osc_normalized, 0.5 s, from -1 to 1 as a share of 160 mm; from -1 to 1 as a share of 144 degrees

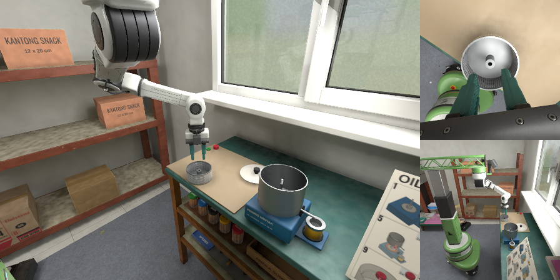R 615 107 121, 0 0 -100, 70 -71 0, 37. Base. Camera 91 -445 562, 66 61 -43, 67 -75 -2

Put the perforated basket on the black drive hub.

[0.001, 0.002, -0.217, 0.000, 0.000, 0.000, 0.21, 0.000, 0.000, 0.000]
